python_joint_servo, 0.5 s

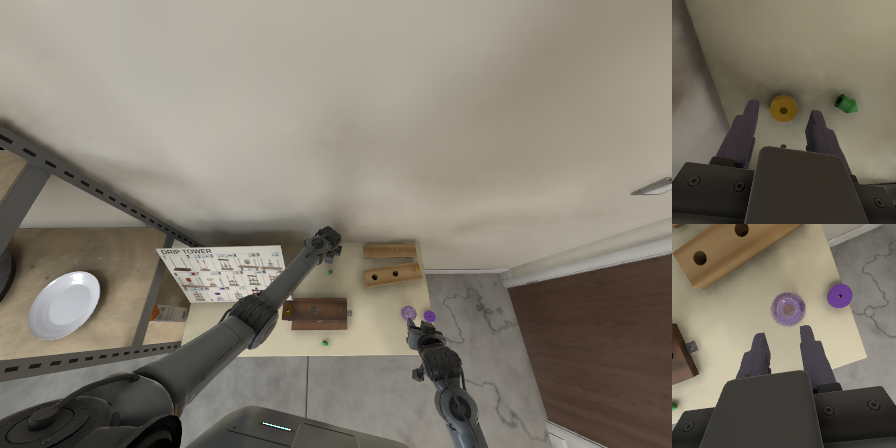R joints -42 22 -11 124 2 -56 23, 268 -250 173, 42 0 -91, 0 -100 0, 33. L joints 21 -5 -21 45 -7 -67 -67, 485 88 38, 0 0 -100, -100 9 0, 50. Torso joints 638. Base. Head 11 66. Camera 218 11 988, 40 8 -91, 19 -98 0
right.servo_j([-0.726, 0.391, -0.189, 2.164, 0.039, -0.971, 0.399])
right.gripper.move(0.033)
left.servo_j([0.368, -0.091, -0.363, 0.790, -0.122, -1.167, -1.174])
left.gripper.move(0.050)
torso.move(0.638)
base.move(0.000, 0.000, 0.000)
head.move(0.193, 1.151)

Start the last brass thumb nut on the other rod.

right.servo_j([-0.726, 0.391, -0.189, 2.164, 0.037, -0.971, 0.400])
left.servo_j([0.429, -0.114, -0.369, 0.620, -0.109, -1.060, -1.180])
head.move(0.191, 1.150)
